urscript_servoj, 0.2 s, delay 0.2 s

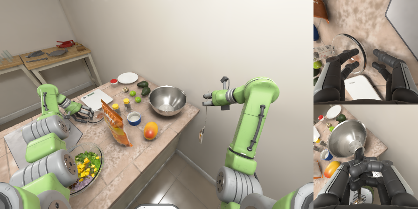R joints 22 -20 96 60 77 -129 125, 560 -251 229, 60 29 -75, 19 -96 -23, 0, tips 19 16 125, 18 -15 93, -18 -21 97, -18 8 125. L joints 36 60 15 17 70 -129 -66, 605 453 33, 6 -43 -90, -17 88 -44, 33, tips 19 25 147, 18 -24 147, -18 -24 147, -18 24 147. Torso joints 708. Base. Head 0 45. Camera 116 2 648, 71 0 -71, 0 -100 0
servoj([0.3757, -0.3537, 1.6829, 1.0498, 1.3456, -2.2587, 2.1802]) # right
rq_move(255) # right
set_thumb([0.019, 0.016, 0.125]) # right
set_index([0.018, -0.015, 0.093]) # right
set_middle([-0.018, -0.021, 0.097]) # right
set_ring([-0.018, 0.008, 0.125]) # right
servoj([0.6224, 1.0433, 0.2578, 0.2967, 1.2198, -2.2539, -1.1477]) # left
rq_move(189) # left
set_thumb([0.019, 0.025, 0.147]) # left
set_index([0.018, -0.024, 0.147]) # left
set_middle([-0.018, -0.024, 0.147]) # left
set_ring([-0.018, 0.024, 0.147]) # left
set_torso([0.708])
set_base([0.000, 0.000, 0.0000])
set_head([0.0004, 0.7804])

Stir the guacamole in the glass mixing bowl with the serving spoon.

servoj([0.4950, -0.3066, 1.6647, 1.0565, 1.3872, -2.3232, 2.2430]) # right
set_thumb([0.018, 0.029, 0.111]) # right
set_index([0.018, -0.023, 0.093]) # right
set_middle([-0.018, -0.026, 0.097]) # right
set_ring([-0.018, 0.019, 0.117]) # right
servoj([0.6431, 1.0968, 0.3440, 0.2160, 1.2995, -2.3581, -1.0682]) # left
rq_move(171) # left
set_thumb([0.019, 0.028, 0.147]) # left
set_index([0.018, -0.029, 0.147]) # left
set_middle([-0.018, -0.029, 0.147]) # left
set_ring([-0.018, 0.028, 0.147]) # left
set_torso([0.709])
set_base([0.000, 0.000, -0.0001])
